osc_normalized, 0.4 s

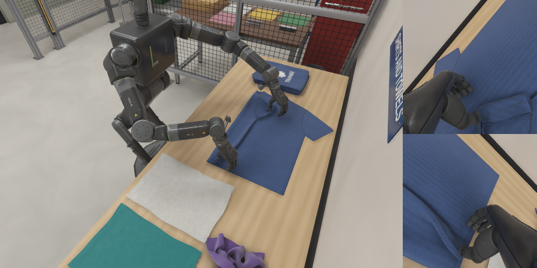R 548 -205 834, -28 0 -96, 96 0 -28, 42, tips 15 18 124, 21 75 125, 4 75 125, -13 76 122, -27 78 109. L 653 262 835, -6 2 -100, -95 31 7, 43, tips 15 -18 124, 21 -76 125, 4 -75 125, -13 -76 122, -28 -78 109. Base. Camera 798 -884 1761, -34 61 -72, 88 48 0

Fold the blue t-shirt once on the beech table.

[0.008, 0.002, -0.004, 0.003, -0.019, 0.001, 0.12, 0.000, 0.000, 0.000, 0.000, 0.000, 0.000, 0.000, 0.000, 0.000, 0.000, 0.000, 0.000, 0.000, 0.000, 0.000, 0.004, -0.002, -0.002, 0.001, -0.016, 0.001, 0.11, 0.000, 0.000, 0.000, 0.000, 0.000, 0.000, 0.000, 0.000, 0.000, 0.000, 0.000, 0.000, 0.000, 0.000, 0.000, 0.000, 0.000, 0.000]
